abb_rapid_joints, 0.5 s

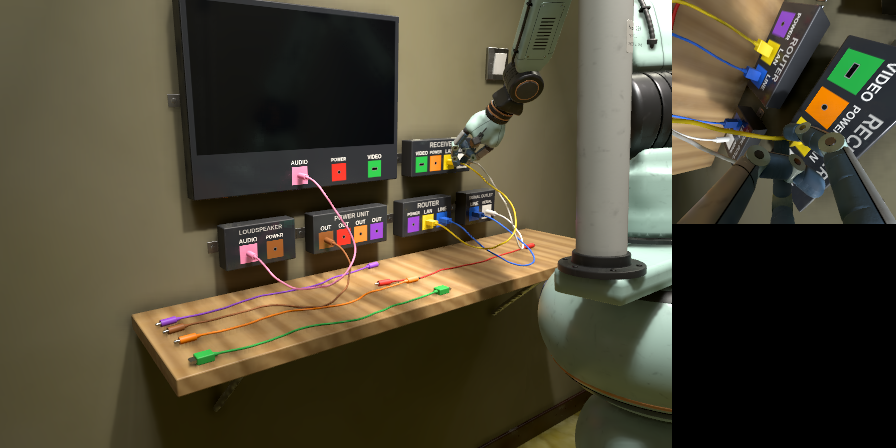R joints 30 19 121 -85 -21 63, 514 -204 1043, 66 0 -75, 75 -1 66, 15, tips 0 28 102, 10 2 147, -9 2 147. Torso joints 312. Base. Camera -368 763 1171, 81 -54 -22, -56 -83 -1
MoveAbsJ [29.9,19.0,120.8,-84.9,-21.2,63.2], vmax, fine, tool0;
g_MoveTo 15.3;
Set_thumb [0.0,28.3,101.9];
Set_index [9.6,2.1,146.5];
Set_middle [-8.6,1.7,147.0];
Set_torso [311.8];
Set_base [0.0,0.0,0.0];

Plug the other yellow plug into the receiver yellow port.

MoveAbsJ [30.9,18.2,123.1,-81.1,-22.5,58.3], vmax, fine, tool0;
g_MoveTo 12.8;
Set_thumb [0.0,28.6,102.0];
Set_index [6.2,-2.8,142.3];
Set_middle [-8.5,-0.8,143.8];
Set_base [0.4,0.0,0.0];
